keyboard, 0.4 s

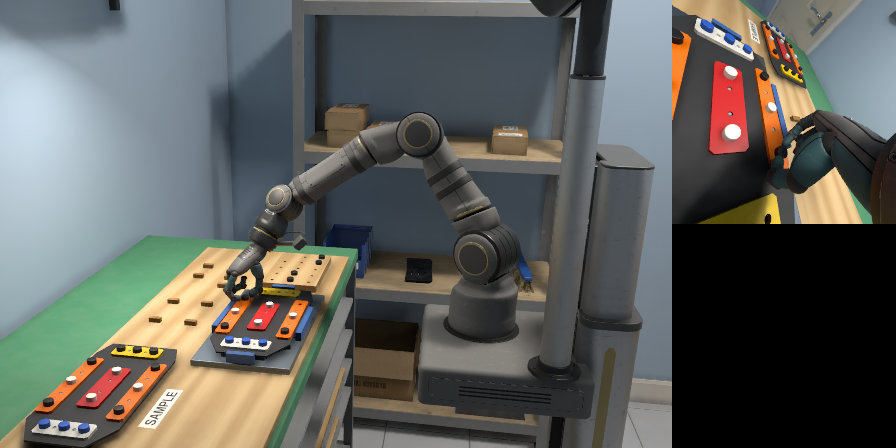R -183 566 1297, 0 100 0, -82 0 -58, 9, tips 15 23 90, 15 54 92, 5 36 56. Base. Camera 608, 0 30 96, 100 -1 0

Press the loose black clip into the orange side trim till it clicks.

> a1 r10 x7 thumb 0 5 0 index 0 -5 0 middle 0 0 4
